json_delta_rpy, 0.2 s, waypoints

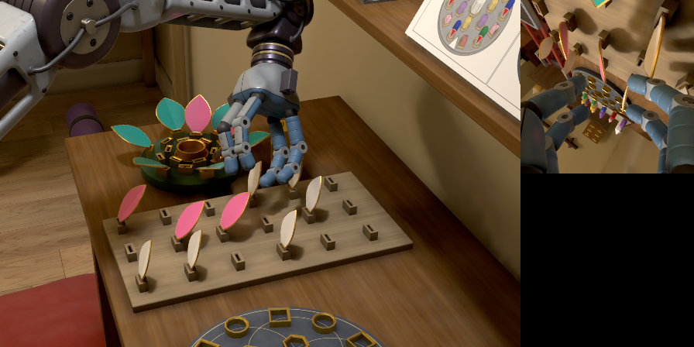R 477 -565 101, -68 38 -63, 5 -83 -55, 42, tips 19 -29 147, 18 29 146, -18 29 147, -18 -29 146. Base. Camera -420 -248 678, 80 -29 -52, -34 -94 0

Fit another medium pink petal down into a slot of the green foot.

{"arm": {"position": {"x": -0.1, "y": -0.2, "z": -0.2}, "rotation": {"roll": 0.3, "pitch": -0.4, "yaw": -0.3}, "grip": 0.34, "thumb": {"thumb_x": 0.0, "thumb_y": -0.2, "thumb_z": 0.0}, "index": {"index_x": 0.0, "index_y": 0.3, "index_z": 0.3}, "middle": {"middle_x": 0.0, "middle_y": -0.5, "middle_z": 0.3}, "ring": {"ring_x": 0.0, "ring_y": -0.1, "ring_z": 0.2}}, "base": {"forward": 0.1, "left": 0.1, "turn_left": 0.0}}
